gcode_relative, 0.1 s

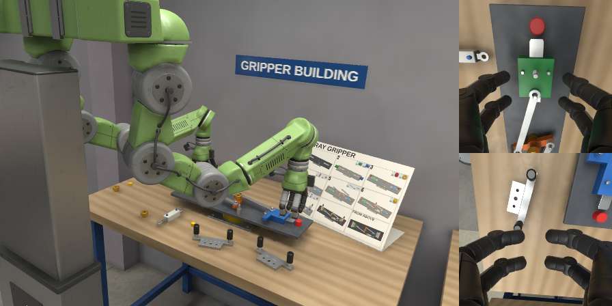R 429 -400 1010, 0 1 -100, 99 14 0, 22, tips 19 -19 131, 18 19 130, -18 19 130, -18 -20 130. L 563 40 961, 0 0 -100, 100 1 0, 66, tips 18 41 147, 18 -40 147, -18 -41 147, -18 41 147. Base. Camera -524 -773 1534, 80 51 -32, 55 -84 4

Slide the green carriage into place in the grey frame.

T2 G91 G1 X0.1 Y0.9 Z-2.0 A0.0 B0.0 C0.0 S69.8
